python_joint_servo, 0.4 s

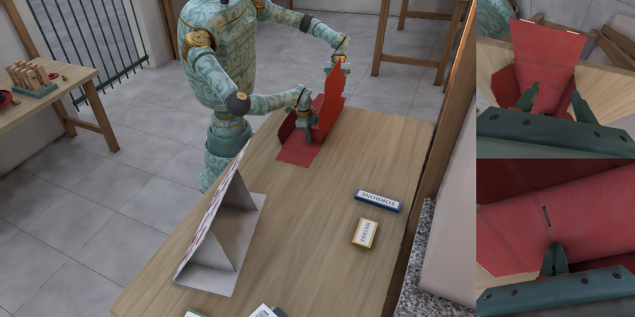R joints 72 31 -89 92 82 -87 91, 511 -141 17, 19 0 -98, 0 100 0, 2. L joints 61 44 -63 93 105 -85 -25, 514 179 87, 7 -41 -91, 100 1 7, 62. Torso joints 315. Base. Camera 925 -1324 978, -43 64 -64, 87 48 -10
right.servo_j([1.250, 0.546, -1.557, 1.610, 1.430, -1.524, 1.596])
right.gripper.move(0.002)
left.servo_j([1.073, 0.772, -1.098, 1.631, 1.838, -1.491, -0.436])
left.gripper.move(0.062)
torso.move(0.315)
base.move(0.000, 0.000, 0.000)

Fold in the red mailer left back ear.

right.servo_j([1.235, 0.531, -1.561, 1.571, 1.417, -1.504, 1.571])
right.gripper.move(0.000)
left.servo_j([0.963, 0.682, -1.036, 1.442, 1.792, -1.322, -0.705])
